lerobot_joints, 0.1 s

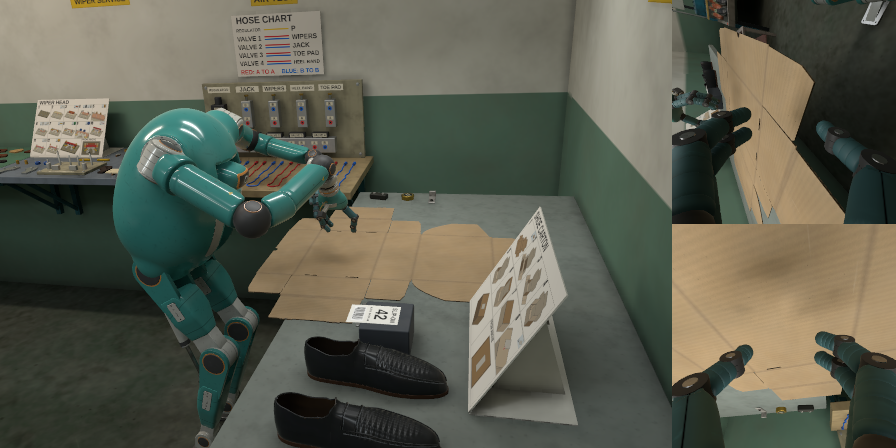R joints 78 39 -53 102 72 -80 -95, 483 16 83, 9 37 -92, -98 22 -1, 65, tips 0 -42 146, 12 40 147, -12 41 147. L joints -9 66 9 115 119 -60 -80, 322 294 38, 19 -81 -56, -14 54 -83, 68, tips 0 43 146, 12 -42 147, -12 -42 147. Torso joints 436. Base. Camera 867 -1546 735, -23 90 -37, 97 23 -6
{"right_j1.pos": 78.3, "right_j2.pos": 38.6, "right_j3.pos": -52.8, "right_j4.pos": 102.1, "right_j5.pos": 72.0, "right_j6.pos": -79.9, "right_j7.pos": -94.8, "right_grip.pos": 52, "right_thumb_x.pos": 0.0, "right_thumb_y.pos": -41.7, "right_thumb_z.pos": 146.0, "right_index_x.pos": 11.5, "right_index_y.pos": 40.4, "right_index_z.pos": 147.0, "right_middle_x.pos": -11.5, "right_middle_y.pos": 40.5, "right_middle_z.pos": 147.0, "left_j1.pos": -9.2, "left_j2.pos": 66.4, "left_j3.pos": 8.7, "left_j4.pos": 114.6, "left_j5.pos": 119.0, "left_j6.pos": -60.0, "left_j7.pos": -80.2, "left_grip.pos": 54, "left_thumb_x.pos": 0.0, "left_thumb_y.pos": 43.2, "left_thumb_z.pos": 145.8, "left_index_x.pos": 11.5, "left_index_y.pos": -41.9, "left_index_z.pos": 147.1, "left_middle_x.pos": -11.5, "left_middle_y.pos": -42.0, "left_middle_z.pos": 146.6, "t1.pos": 436.4, "forward.pos": 0.0, "left.pos": 0.0, "turn_left.pos": 0.0}

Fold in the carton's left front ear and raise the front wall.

{"right_j1.pos": 81.9, "right_j2.pos": 30.8, "right_j3.pos": -55.8, "right_j4.pos": 92.2, "right_j5.pos": 75.1, "right_j6.pos": -80.4, "right_j7.pos": -105.4, "right_grip.pos": 60, "right_thumb_x.pos": 0.0, "right_thumb_y.pos": -49.1, "right_thumb_z.pos": 145.5, "right_index_x.pos": 11.5, "right_index_y.pos": 48.3, "right_index_z.pos": 146.6, "right_middle_x.pos": -11.5, "right_middle_y.pos": 47.9, "right_middle_z.pos": 146.6, "left_j1.pos": -8.1, "left_j2.pos": 65.1, "left_j3.pos": 6.2, "left_j4.pos": 113.8, "left_j5.pos": 117.4, "left_j6.pos": -59.3, "left_j7.pos": -81.1, "left_grip.pos": 57, "left_thumb_x.pos": 0.0, "left_thumb_y.pos": 44.8, "left_thumb_z.pos": 145.7, "left_index_x.pos": 11.5, "left_index_y.pos": -43.9, "left_index_z.pos": 147.0, "left_middle_x.pos": -11.5, "left_middle_y.pos": -44.0, "left_middle_z.pos": 146.5, "t1.pos": 436.3, "forward.pos": 0.0, "left.pos": 0.0, "turn_left.pos": 0.0}
